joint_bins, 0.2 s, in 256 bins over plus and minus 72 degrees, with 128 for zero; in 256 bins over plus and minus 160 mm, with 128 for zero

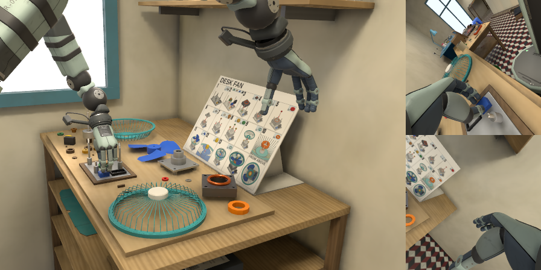R joints 143 -10 -35 79 -40 -25 18, 622 -261 310, 0 0 -100, 100 0 0, 81, tips 13 -10 103, 18 89 104, 3 90 105, -11 90 102. L joints 129 21 -13 109 -36 -28 -99, 418 226 48, 0 0 -100, -3 100 0, 11, tips 13 -28 104, 20 -52 105, 5 -52 105, -9 -34 55. Torso joints 702. Base. Camera 122 -782 469, 50 81 -30, 86 -52 4

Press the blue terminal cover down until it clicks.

128 128 128 128 128 128 128 255 128 128 128 128 128 128 128 128 128 128 128 128 129 128 128 128 128 127 129 69 128 129 128 128 127 128 128 128 128 128 128 128 128 128 128 128
